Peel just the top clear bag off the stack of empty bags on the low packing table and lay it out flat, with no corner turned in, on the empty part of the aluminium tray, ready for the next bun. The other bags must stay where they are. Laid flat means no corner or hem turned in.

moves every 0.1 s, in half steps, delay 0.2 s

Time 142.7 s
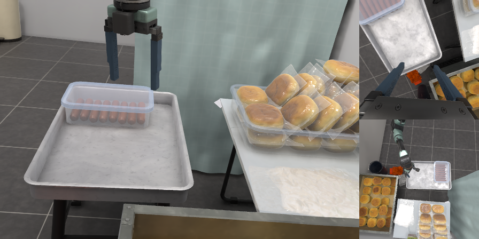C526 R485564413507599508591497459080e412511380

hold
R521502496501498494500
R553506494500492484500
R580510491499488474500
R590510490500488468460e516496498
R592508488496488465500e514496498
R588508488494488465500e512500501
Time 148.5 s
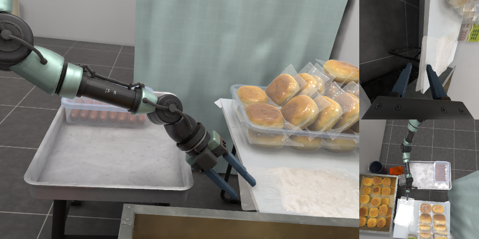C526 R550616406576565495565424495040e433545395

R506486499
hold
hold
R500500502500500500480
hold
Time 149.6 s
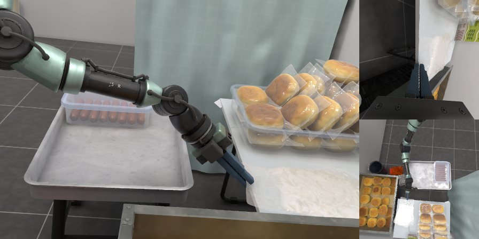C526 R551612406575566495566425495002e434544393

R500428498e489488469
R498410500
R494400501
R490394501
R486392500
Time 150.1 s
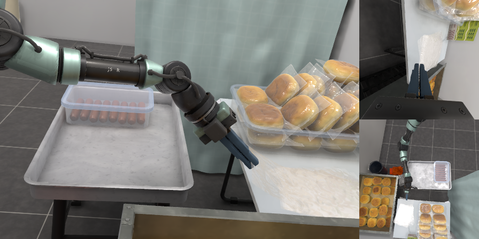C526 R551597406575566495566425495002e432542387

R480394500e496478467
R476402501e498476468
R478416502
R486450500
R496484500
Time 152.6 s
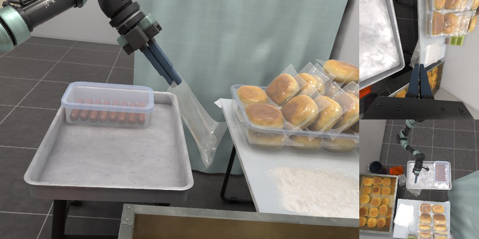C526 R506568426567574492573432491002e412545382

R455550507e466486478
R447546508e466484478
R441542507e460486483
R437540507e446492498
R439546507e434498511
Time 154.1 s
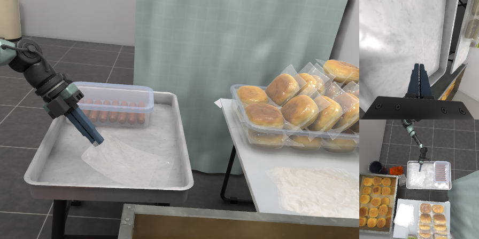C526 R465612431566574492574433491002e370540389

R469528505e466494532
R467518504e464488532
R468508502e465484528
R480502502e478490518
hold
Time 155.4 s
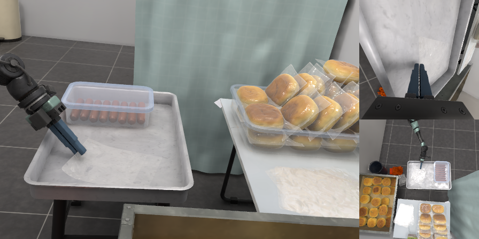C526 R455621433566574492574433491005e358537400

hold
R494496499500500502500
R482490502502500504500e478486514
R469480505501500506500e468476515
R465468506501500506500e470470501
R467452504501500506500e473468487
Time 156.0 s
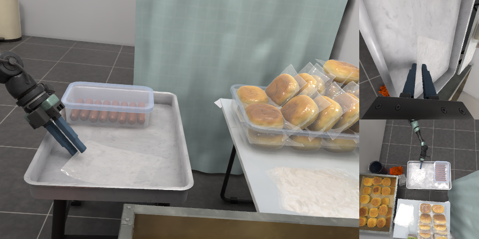C526 R453620433565576492575435491014e356536401

R475436503500500504540e476466483
R484426502500500502540e480466482
R490422501500500502540e484468484
R494428501500500502540e487476488
R498444502500500500535e491482493
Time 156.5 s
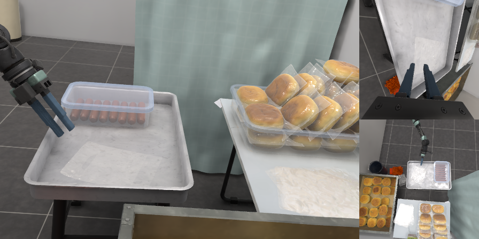C526 R445605434561579493578438490031e349527398

R500466500e494490495
R500486498
hold
hold
hold
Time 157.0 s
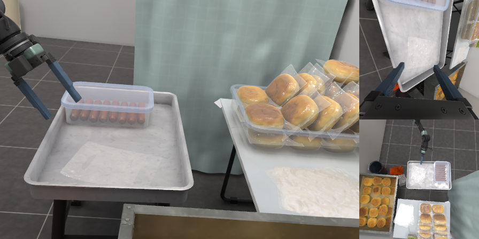C526 R444592434561579493578439491080e346522396

hold
hold
hold
hold
hold
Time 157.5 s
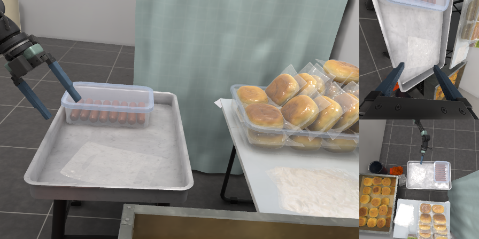C526 R444592434561579493578439491080e346522396

hold
hold
hold
hold
hold
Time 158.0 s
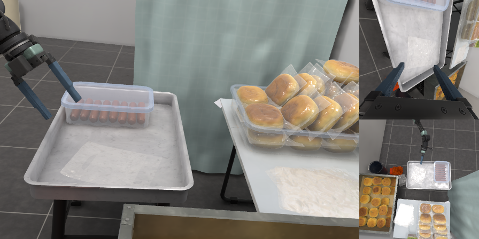C526 R444592434561579493578438491080e346522396

done
